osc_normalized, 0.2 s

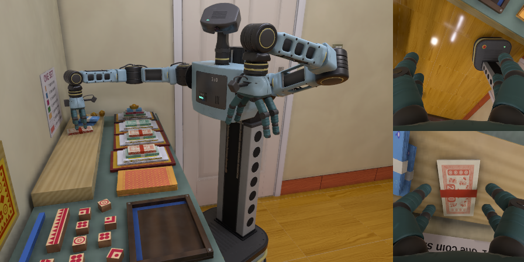R 548 -453 41, 0 0 -100, 19 98 0, 78, tips 19 -47 131, 19 47 131, -19 47 131, -19 -47 131. L 367 435 235, 0 0 -100, 0 -100 0, 112, tips 19 66 131, 19 -66 131, -19 -66 131, -19 66 131. Base. Camera 933 881 472, -60 -72 -34, -77 64 1

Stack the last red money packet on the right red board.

[0.000, 0.000, -0.079, 0.000, 0.000, 0.000, -0.39, 0.000, 0.000, 0.000, 0.000, 0.000, 0.000, 0.000, 0.000, 0.000, 0.000, 0.000, 0.000, 0.000, 0.000, 0.000, 0.000, 0.000, 0.000, -1.00, 0.000, 0.000, 0.000, 0.000, 0.000, 0.000, 0.000, 0.000, 0.000, 0.000, 0.000, 0.000, 0.000, 0.000, 0.000]
